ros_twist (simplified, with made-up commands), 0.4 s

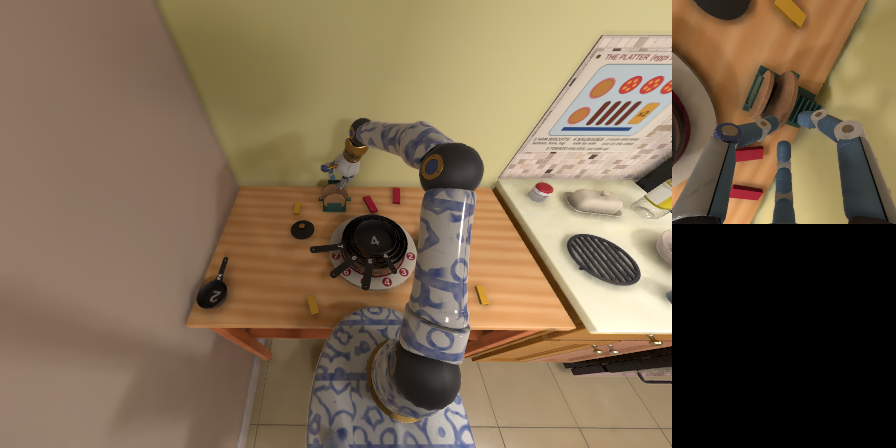R 672 138 138, 25 25 -93, 97 -7 24, 30, tips 0 -15 146, 23 13 147, -23 13 147. Base. Head 0 52. Camera 16 151 707, 62 0 -78, 0 -100 0

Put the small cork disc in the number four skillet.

twist: {linear: {x: 0.006, y: 0.001, z: -0.011}, angular: {x: 0.00, y: -0.01, z: 0.01}}
gripper: {position: 0.029}
thumb: {thumb_x: 0.000, thumb_y: 0.000, thumb_z: 0.000}
index: {index_x: 0.000, index_y: 0.000, index_z: 0.000}
middle: {middle_x: 0.000, middle_y: 0.000, middle_z: 0.000}
cmd_vel: {linear: {x: 0.000, y: 0.000}, angular: {z: 0.000}}
head: {pan: 0.00, tilt: 0.00}
